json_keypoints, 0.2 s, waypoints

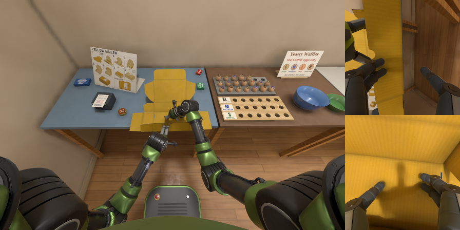R 597 -16 842, 41 4 -91, 21 -98 5, 76, tips 0 -48 145, 12 46 147, -12 46 147. L 467 40 843, 79 -15 -59, -58 11 -81, 73, tips 0 47 145, 12 -46 147, -12 -41 147. Base. Camera 101 -1 1575, 57 0 -82, 0 -100 0
{"right": {"points": [547.4, -21.2, 951.5, 586.4, 30.5, 839.7, 607.0, -63.4, 844.9], "thumb": [0.0, -47.7, 145.4], "index": [11.5, 45.7, 146.7], "middle": [-11.5, 45.5, 146.7]}, "left": {"points": [372.1, 57.6, 914.4, 440.1, 45.2, 805.8, 494.3, 35.1, 880.9], "thumb": [0.0, 46.8, 145.3], "index": [11.5, -45.7, 146.6], "middle": [-11.5, -41.3, 146.6]}, "base": [0.0, 0.0, 0.000]}

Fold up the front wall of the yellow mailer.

{"right": {"points": [546.1, -19.0, 939.9, 583.5, 32.4, 825.9, 606.3, -67.4, 834.6], "thumb": [0.0, -53.7, 145.8], "index": [11.5, 46.2, 146.2], "middle": [-11.5, 46.0, 146.4]}, "left": {"points": [408.3, 62.7, 920.7, 461.2, 50.0, 802.9, 526.6, 35.2, 875.1], "thumb": [0.0, 47.0, 145.3], "index": [11.5, -45.5, 146.3], "middle": [-11.5, -52.3, 146.6]}, "base": [-0.2, -0.2, 0.000]}
